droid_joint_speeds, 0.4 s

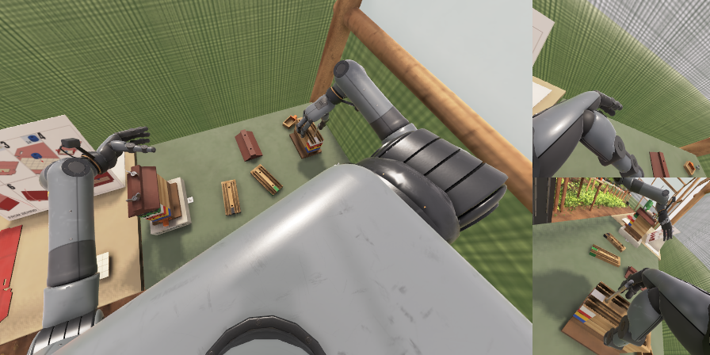R joints -11 50 16 98 88 -91 -81, 393 -461 113, 1 -1 -100, 24 97 0, 71, tips 16 3 124, 28 91 125, 6 91 125, -13 40 65. L joints 17 28 -15 99 67 -53 50, 616 88 211, -9 -91 -39, -97 -2 25, 96, tips 17 13 122, 29 -106 123, 6 -107 125, -18 -107 121. Torso joints 760. Base. Camera 100 -34 692, 35 -24 -91, -57 -83 0

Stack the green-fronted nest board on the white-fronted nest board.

[0.00, 0.08, 0.13, 0.25, 0.09, -0.10, 0.23, 0.26, 0.000, 0.000, 0.000, 0.000, 0.000, 0.000, 0.000, 0.000, 0.000, 0.000, 0.000, 0.000, 0.00, 0.00, 0.00, -0.01, 0.00, 0.00, 0.00, 0.00, 0.000, 0.000, 0.000, 0.000, 0.000, 0.000, 0.000, 0.000, 0.000, 0.000, 0.000, 0.000, 0.000, 0.000, 0.000, 0.000]
